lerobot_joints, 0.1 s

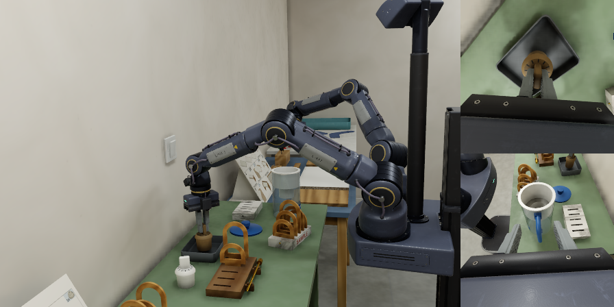R joints 38 35 13 63 21 103 -120, 471 -347 270, -9 81 -58, 99 11 0, 56. L joints 2 56 0 58 -22 67 -32, 628 237 91, 0 0 -100, -64 -77 0, 11. Torso joints 512. Base. Camera -6 1495 628, 38 -91 -20, -93 -37 -5
{"right_j1.pos": 38.5, "right_j2.pos": 34.6, "right_j3.pos": 13.1, "right_j4.pos": 63.0, "right_j5.pos": 21.2, "right_j6.pos": 103.3, "right_j7.pos": -120.3, "right_grip.pos": 51, "left_j1.pos": 1.7, "left_j2.pos": 56.0, "left_j3.pos": 0.0, "left_j4.pos": 58.1, "left_j5.pos": -21.7, "left_j6.pos": 66.7, "left_j7.pos": -32.4, "left_grip.pos": 10, "t1.pos": 512.1, "forward.pos": 0.0, "left.pos": 0.0, "turn_left.pos": 0.0}

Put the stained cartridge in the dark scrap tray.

{"right_j1.pos": 38.5, "right_j2.pos": 34.6, "right_j3.pos": 13.1, "right_j4.pos": 63.0, "right_j5.pos": 21.2, "right_j6.pos": 103.3, "right_j7.pos": -120.3, "right_grip.pos": 51, "left_j1.pos": 2.1, "left_j2.pos": 57.1, "left_j3.pos": -0.1, "left_j4.pos": 58.4, "left_j5.pos": -21.9, "left_j6.pos": 65.3, "left_j7.pos": -32.3, "left_grip.pos": 33, "t1.pos": 512.2, "forward.pos": 0.0, "left.pos": 0.0, "turn_left.pos": 0.0}
